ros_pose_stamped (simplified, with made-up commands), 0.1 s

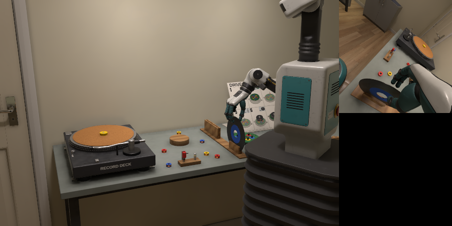R 423 -296 172, -1 -1 -100, 49 87 -2, 28, tips 15 25 125, 24 69 125, 6 68 125, -10 40 67, -22 39 59. Base. Camera -425 1193 716, 62 -73 -29, -76 -65 -1
pose: {position: {x: 0.4234, y: -0.2962, z: 0.1723}, orientation: {x: -0.255, y: -0.967, z: 0.008, w: 0.003}}
gripper: {position: 0.0282}
thumb: {thumb_x: 0.0153, thumb_y: 0.0253, thumb_z: 0.1246}
index: {index_x: 0.0238, index_y: 0.0687, index_z: 0.1254}
middle: {middle_x: 0.0063, middle_y: 0.0681, middle_z: 0.1250}
ring: {ring_x: -0.0099, ring_y: 0.0400, ring_z: 0.0666}
little: {little_x: -0.0216, little_y: 0.0393, little_z: 0.0593}
base: {forward: 0.0000, left: 0.0000, turn_left: 0.000}

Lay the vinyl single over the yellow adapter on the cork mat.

pose: {position: {x: 0.4234, y: -0.2962, z: 0.1725}, orientation: {x: -0.255, y: -0.967, z: 0.008, w: 0.003}}
gripper: {position: 0.0177}
thumb: {thumb_x: 0.0153, thumb_y: 0.0312, thumb_z: 0.1246}
index: {index_x: 0.0238, index_y: 0.0638, index_z: 0.1254}
middle: {middle_x: 0.0063, middle_y: 0.0642, middle_z: 0.1250}
ring: {ring_x: -0.0108, ring_y: 0.0400, ring_z: 0.0661}
little: {little_x: -0.0214, little_y: 0.0393, little_z: 0.0593}
base: {forward: 0.0003, left: 0.0001, turn_left: 0.000}
